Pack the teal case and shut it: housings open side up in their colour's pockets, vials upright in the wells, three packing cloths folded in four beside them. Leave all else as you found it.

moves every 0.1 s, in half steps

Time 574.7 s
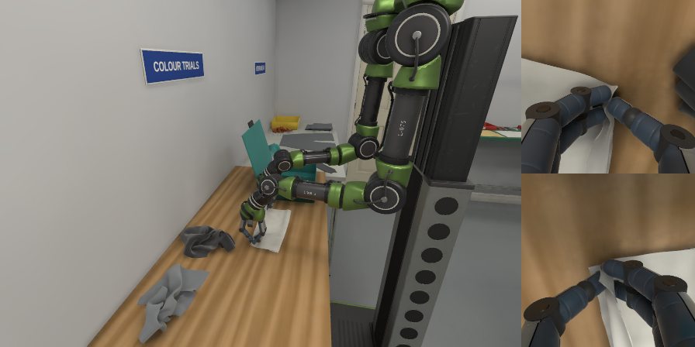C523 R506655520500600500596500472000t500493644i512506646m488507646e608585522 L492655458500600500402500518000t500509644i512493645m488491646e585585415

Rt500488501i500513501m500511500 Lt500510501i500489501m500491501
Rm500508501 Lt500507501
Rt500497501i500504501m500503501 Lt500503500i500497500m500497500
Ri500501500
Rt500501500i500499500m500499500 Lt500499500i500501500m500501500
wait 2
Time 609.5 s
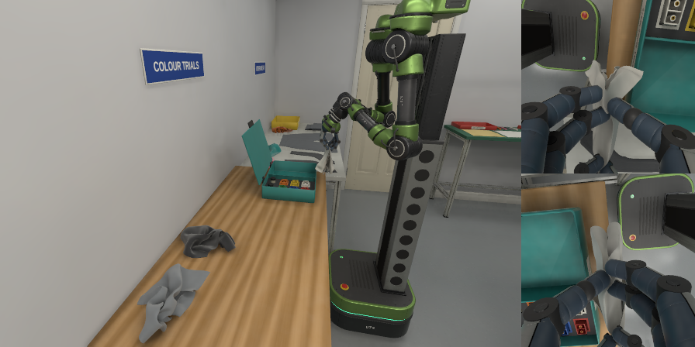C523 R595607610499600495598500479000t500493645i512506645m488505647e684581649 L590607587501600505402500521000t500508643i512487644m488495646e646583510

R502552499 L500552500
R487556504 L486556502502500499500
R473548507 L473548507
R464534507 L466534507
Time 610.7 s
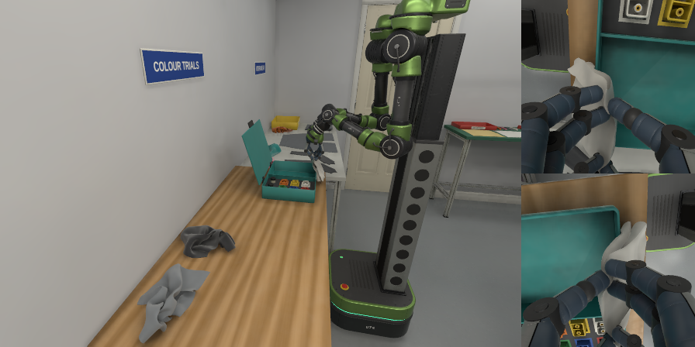C523 R576623615500600495598499478000t500493645i512506645m488505647e673584639 L570623592502600505402501522000t500508643i512487644m488495647e642585521

R451524511 L451524511499500498500
R451528509499500498500 L451528511499500498500
R451532509499500496500 L453532511499500496500
R451532511 L451532509499500496500
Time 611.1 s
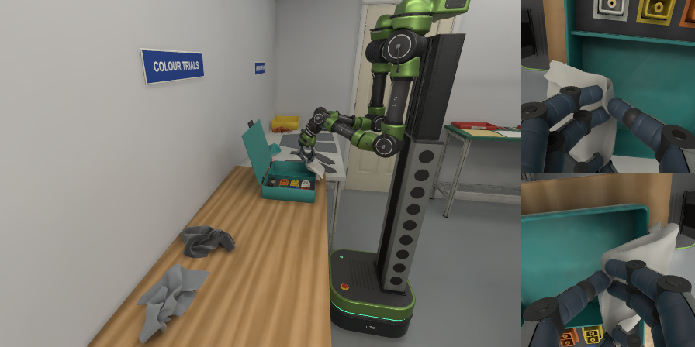C523 R568627616502600494598497478000t500493645i512506645m488505647e665585636 L563627593504600505402503522000t500508643i512487644m488495647e636585527

R451532511499500496500 L452532509499500496500
R453532511499500496500 L453532511499500496500
R455534510500500494500 L453534511498500494500
R455534510498500494500 L455534510500500494500
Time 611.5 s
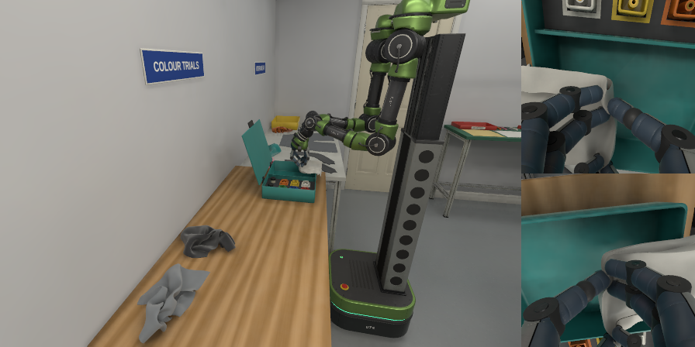C523 R559633618505600493597494478000t500493645i512506645m488505647e657585634 L554633595507600504403506522000t500508643i512487644m488495647e630585532

R455534510498500494500 L454536508500500494500
R455536510498500494500 L456536508498500494500
R457538510500500494500 L457536510498500494500
R459538509500500494500 L459538509498500494500
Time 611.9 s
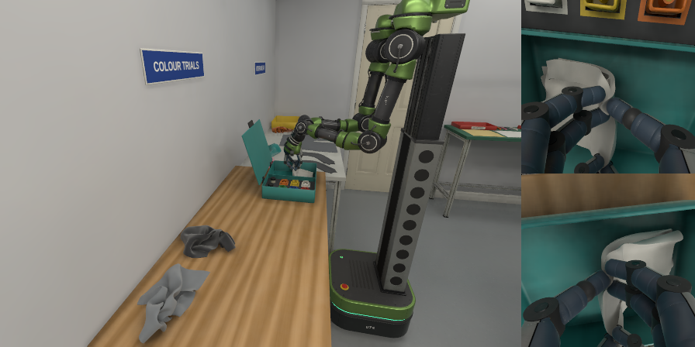C523 R550640620510599492597489478000t500493645i512506645m488505647e648584633 L545640597512599503403511522000t500507643i512489643m488495647e623584538

R459538509498500494500 L459540509498500494500m500518491
R459540509498500494500 L461540508500500494500
R461542508 L461540508
R463542508499500496500 L463540508499500496500
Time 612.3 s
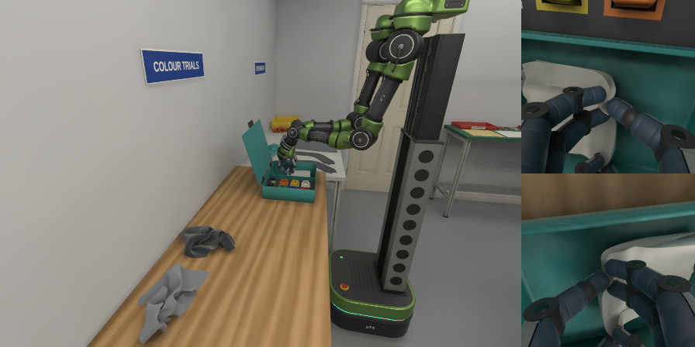C523 R544647622514599492596485479000t500493645i512506645m488505647e638583632 L539647599516599502404515522000t500507643i512490643m488495647e615582543

R470534505499500496500 L468536506499500496500
R478526505 L478528503
R488514502 L488516502
R496506501
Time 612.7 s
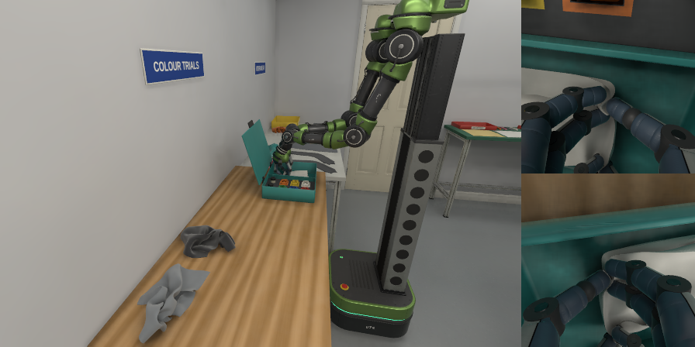C523 R539653623516598491596482479000t500493645i512506645m488505647e632581632 L533653600518598501404518522000t500507643i512490643m488495647e610579546

hold
hold
hold
hold
